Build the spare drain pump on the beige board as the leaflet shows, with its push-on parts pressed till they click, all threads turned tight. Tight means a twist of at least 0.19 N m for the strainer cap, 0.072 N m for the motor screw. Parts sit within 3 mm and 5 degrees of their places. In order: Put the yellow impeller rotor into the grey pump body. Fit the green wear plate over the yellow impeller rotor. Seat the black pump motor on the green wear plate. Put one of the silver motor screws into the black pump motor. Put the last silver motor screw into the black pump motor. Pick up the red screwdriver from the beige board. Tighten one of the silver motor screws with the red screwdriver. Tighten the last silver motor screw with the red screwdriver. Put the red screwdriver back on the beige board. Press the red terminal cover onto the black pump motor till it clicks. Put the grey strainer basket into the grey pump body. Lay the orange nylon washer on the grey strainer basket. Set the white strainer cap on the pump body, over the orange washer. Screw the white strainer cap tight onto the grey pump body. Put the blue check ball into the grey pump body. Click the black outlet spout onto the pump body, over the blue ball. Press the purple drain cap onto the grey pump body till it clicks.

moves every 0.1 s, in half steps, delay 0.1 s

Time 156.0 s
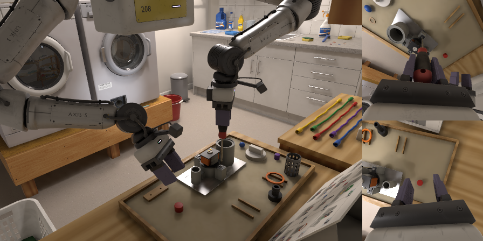C526 R494605380556580478464500407046e391544375 L530587419500600500493500400032e593510459

L501500504500384500500
L499500504500386500500e501536522
L499500504500386500500
L499500502501384498500
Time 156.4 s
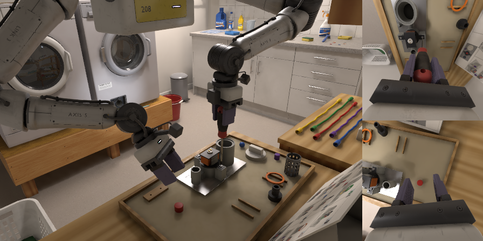C526 R494605380556580478464500407046e391544375 L530587419500600500569500428032e594518465

L497502503500384500500
L496500501500384500500e494542521
L497500501500384500500
L496500501500386500500
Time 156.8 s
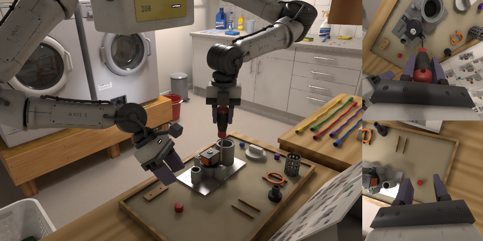C526 R494605380556580478464500407046e391544375 L529587420500600500600500504032e593527469

L496500501500386500500e486542521
L496500499501384498500
L497500497501384498500
L496500499500384500500e480546520
